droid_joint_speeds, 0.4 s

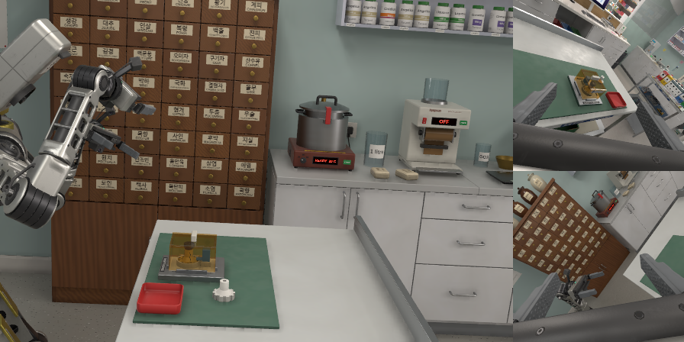R joints 59 82 -2 116 -55 66 30, 356 -253 1316, 62 75 -24, 55 -63 -54, 110. L joints 31 16 -12 139 -120 81 24, 388 26 1113, 48 -84 -24, -75 -54 38, 110. Torso joints 384. Camera 3 -1825 1540, 39 89 -24, 92 -39 7

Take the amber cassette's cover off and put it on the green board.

[0.81, -0.64, -0.79, -0.23, -0.52, 0.43, 0.56, 0.00, 0.00, 0.00, 0.00, 0.00, 0.00, 0.00, 0.00, 0.00, 0.000]
